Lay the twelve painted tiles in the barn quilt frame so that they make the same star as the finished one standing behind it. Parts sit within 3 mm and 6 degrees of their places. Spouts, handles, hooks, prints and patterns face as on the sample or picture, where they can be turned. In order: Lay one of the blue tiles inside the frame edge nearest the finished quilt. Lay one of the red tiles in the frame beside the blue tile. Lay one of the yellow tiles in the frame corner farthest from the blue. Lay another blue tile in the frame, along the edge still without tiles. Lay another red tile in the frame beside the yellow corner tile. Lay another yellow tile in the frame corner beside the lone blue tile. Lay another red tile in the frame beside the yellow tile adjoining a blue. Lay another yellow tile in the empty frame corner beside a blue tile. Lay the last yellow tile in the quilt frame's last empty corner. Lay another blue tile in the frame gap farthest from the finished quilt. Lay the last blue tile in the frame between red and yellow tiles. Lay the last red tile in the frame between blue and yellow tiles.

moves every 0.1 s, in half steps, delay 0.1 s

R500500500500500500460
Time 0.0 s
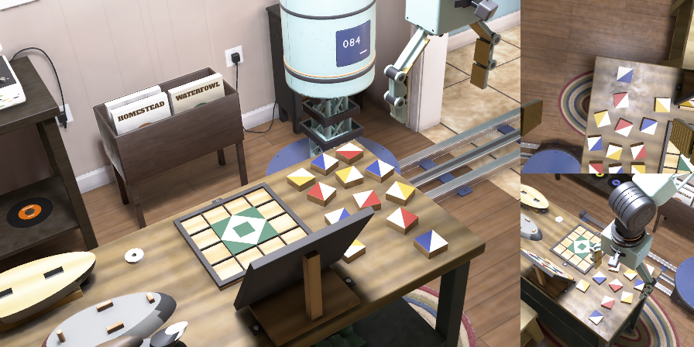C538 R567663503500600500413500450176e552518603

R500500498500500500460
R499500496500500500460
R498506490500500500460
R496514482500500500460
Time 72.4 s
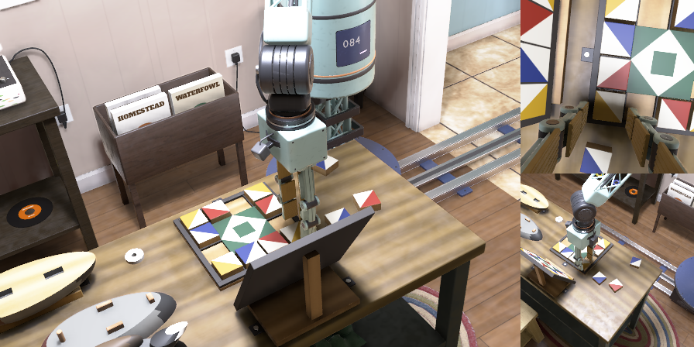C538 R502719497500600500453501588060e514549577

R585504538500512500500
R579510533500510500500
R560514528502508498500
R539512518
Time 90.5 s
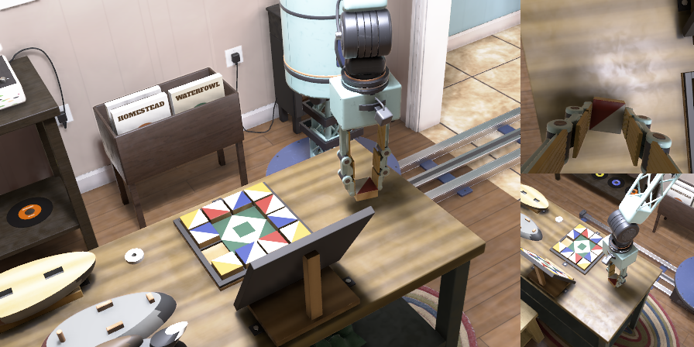C538 R533716518500600500403500475046e533535586

R423490468502492500500
R412498463500492500500
R405500462498492500500
R403502460498492502500
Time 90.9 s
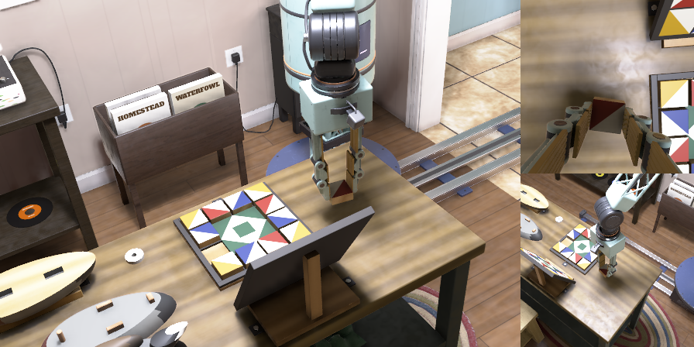C538 R514714510501600502405502468046e521539583

R403500460497492503500
R403500460497492503500
R401500461498492502500
R403500460498492502500
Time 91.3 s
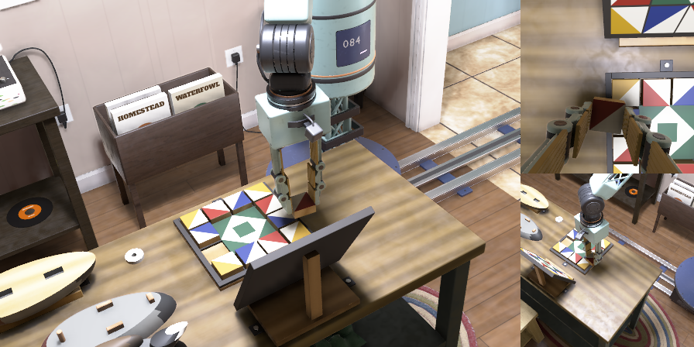C538 R496714503501600501407502463046e508545581

R403502460498492502500
R403504460497492505500
R405504460497492505500
R412510463497492503500
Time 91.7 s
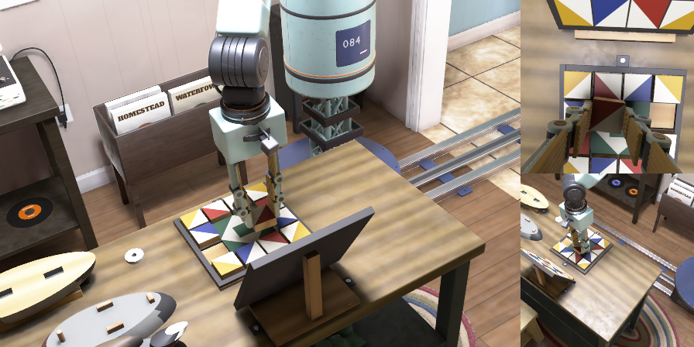C538 R475715494501600502409502458046e497553578

R419512467498492502500
R435518474498492502500
R452518480497494503500
R470516486497496503500
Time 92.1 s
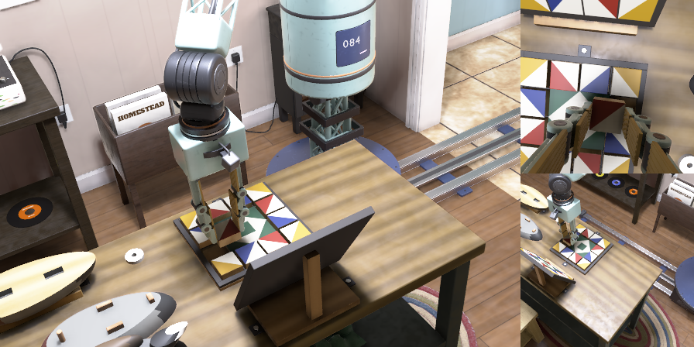C538 R459717488501600502412502452046e488562575

R484512493
R493508497498498502500
hold
hold
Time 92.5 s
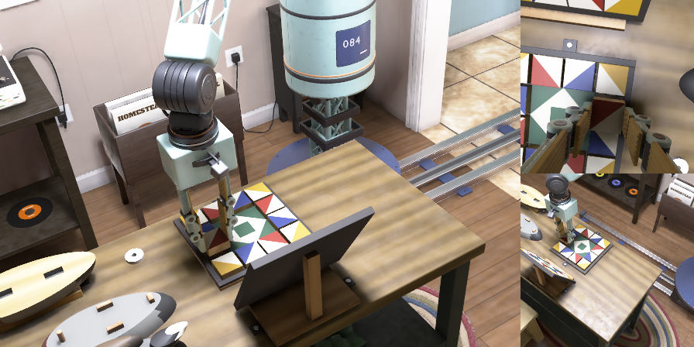C538 R456720486500600501413500451046e487564575

hold
R502512500
R502524500
R500530498
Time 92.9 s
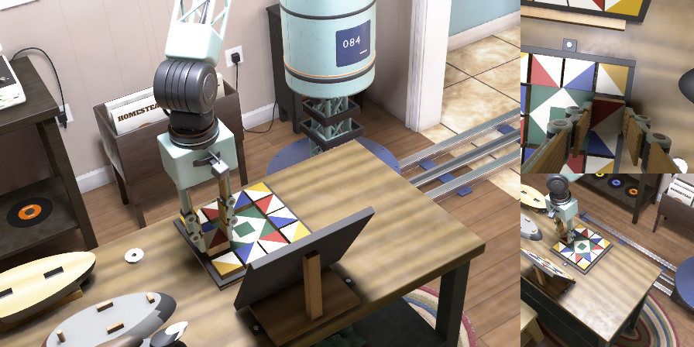C538 R456722486500600501413500451046e487565574

R500524498
R500516500
R500512502
R500506502
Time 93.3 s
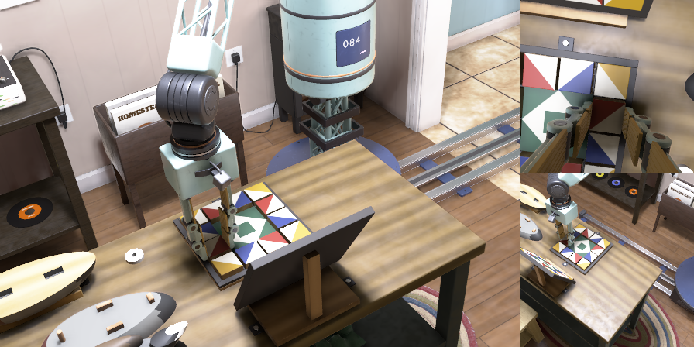C538 R456726486500600501413500451046e487568573

R500502500
hold
hold
R500502500500500500513
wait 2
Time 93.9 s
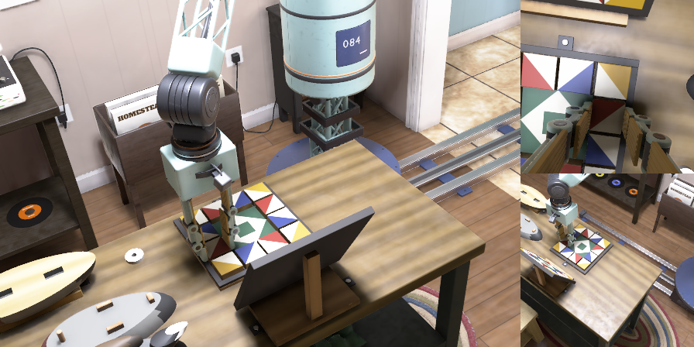C538 R456726486500600501413500451048e487568573

hold
hold
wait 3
R500484500
R500466500500500500530
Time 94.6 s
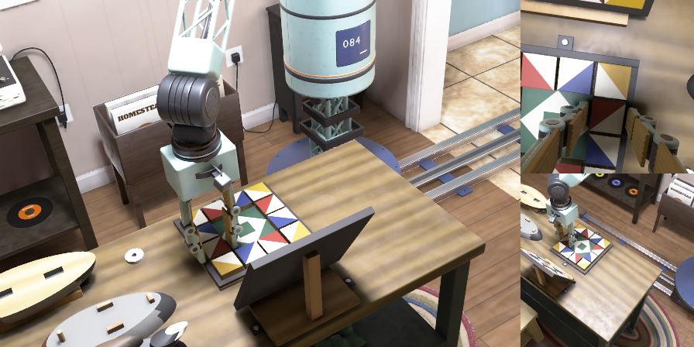C538 R456726486500600501413500451060e487567573

R501440506
R505424511
R507410521
R508412527
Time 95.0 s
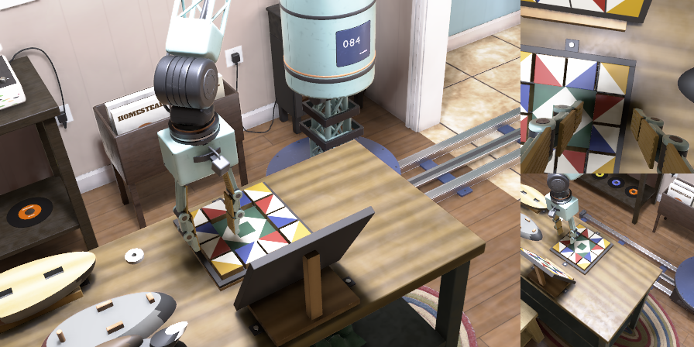C538 R457713488499600500413499451089e489556579

R511426532
R511442532
R508464527
R504480516
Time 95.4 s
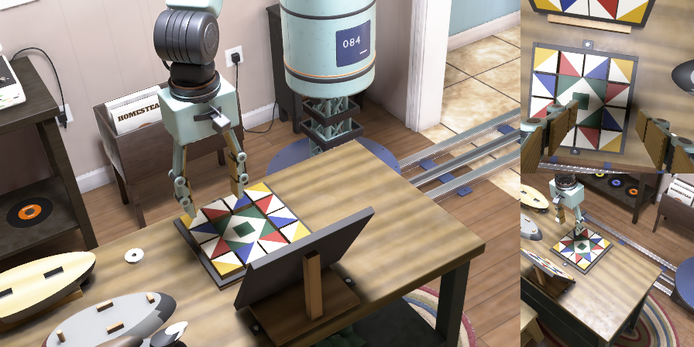C538 R459698494499600499413499451090e491544586

R501494506
hold
hold
R500500500
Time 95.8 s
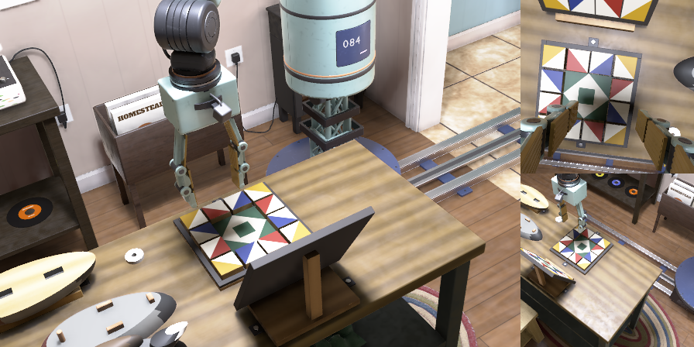C538 R459696496500600500413500451090e491544586

hold
hold
hold
hold
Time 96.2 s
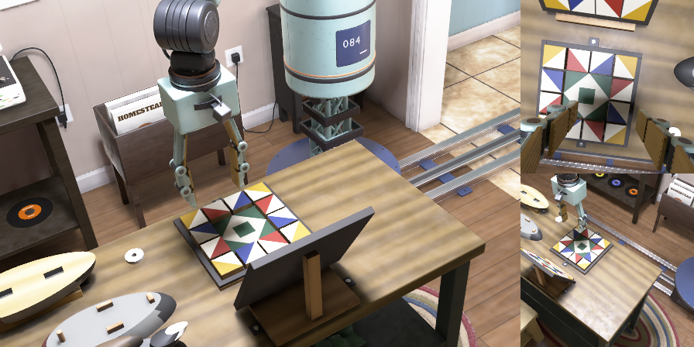C538 R459696496500600501413500451090e491544586

hold
hold
hold
hold
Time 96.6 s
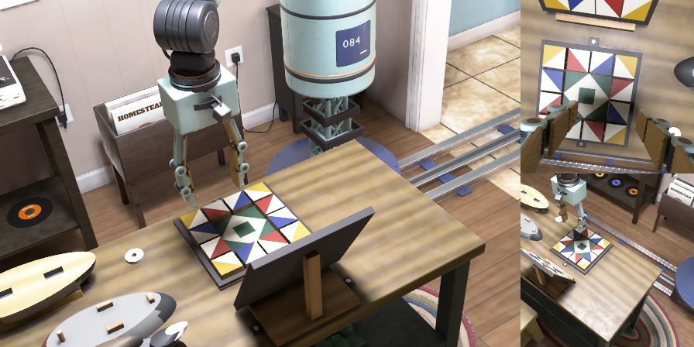C538 R459696496500600501413500451090e491544586

done
